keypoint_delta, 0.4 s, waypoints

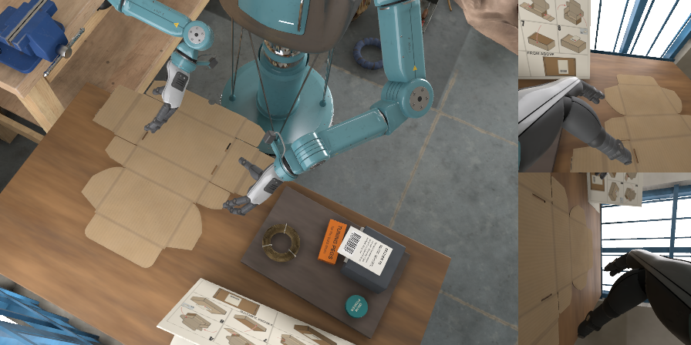R -230 1105 629, -68 73 -11, 2 -13 -99, 96, tips 15 -12 123, 22 105 124, 4 106 126. L -19 1123 435, -65 66 38, 28 -26 93, 96, tips 15 12 123, 21 -105 124, 4 -106 126. Base. Camera 1252, 3 92 38, 100 -3 0

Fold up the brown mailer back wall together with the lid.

R569581540439452425527460443t500501501i500500500m500500500 L509559489435409487451434491t500500501i500499500m500500500 B500500500
